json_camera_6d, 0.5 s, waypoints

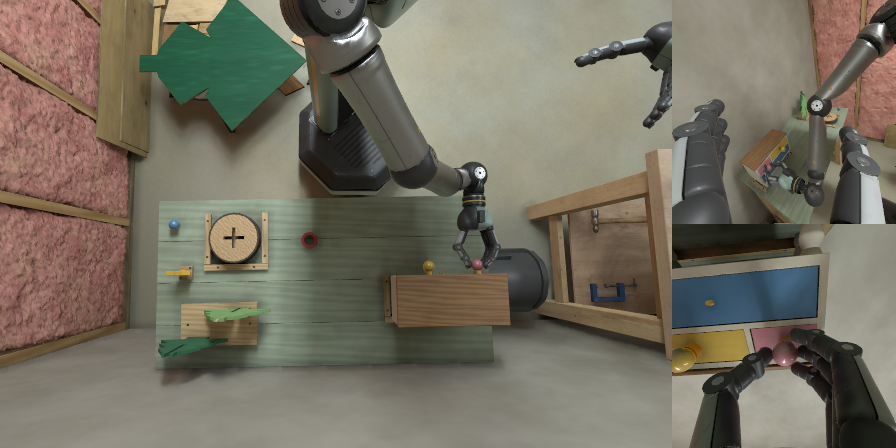R 373 101 1038, 1 99 -11, 100 -1 0, 27, tips 0 -22 145, 23 15 145, 0 23 147, -23 15 145. L 481 -235 662, -80 61 0, -56 -73 39, 126, tips 0 76 145, 23 -74 147, 0 -74 147, -23 -74 147. Base. Camera 1190, 0 -10 -99
{"right": {"position": [0.373, 0.101, 1.038], "rotation": [0.003, 0.109, 0.994, 1.000, -0.011, -0.002], "gripper": 0.027, "thumb": [0.000, -0.022, 0.145], "index": [0.023, 0.015, 0.145], "middle": [0.000, 0.023, 0.147], "ring": [-0.023, 0.015, 0.145]}, "left": {"position": [0.481, -0.235, 0.662], "rotation": [-0.241, -0.311, -0.919, -0.556, -0.732, 0.393], "gripper": 0.126, "thumb": [0.000, 0.076, 0.145], "index": [0.023, -0.074, 0.147], "middle": [0.000, -0.074, 0.147], "ring": [-0.023, -0.074, 0.147]}, "base": [0.000, 0.000, 0.000]}

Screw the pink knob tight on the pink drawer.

{"right": {"position": [0.374, 0.100, 1.037], "rotation": [-0.919, 0.054, 0.391, 0.394, 0.091, 0.914], "gripper": 0.039, "thumb": [0.000, -0.029, 0.145], "index": [0.023, 0.025, 0.146], "middle": [0.000, 0.028, 0.147], "ring": [-0.023, 0.027, 0.146]}, "left": {"position": [0.481, -0.235, 0.662], "rotation": [-0.242, -0.311, -0.919, -0.556, -0.732, 0.394], "gripper": 0.126, "thumb": [0.000, 0.076, 0.145], "index": [0.023, -0.074, 0.147], "middle": [0.000, -0.074, 0.147], "ring": [-0.023, -0.074, 0.147]}, "base": [0.000, 0.000, 0.000]}
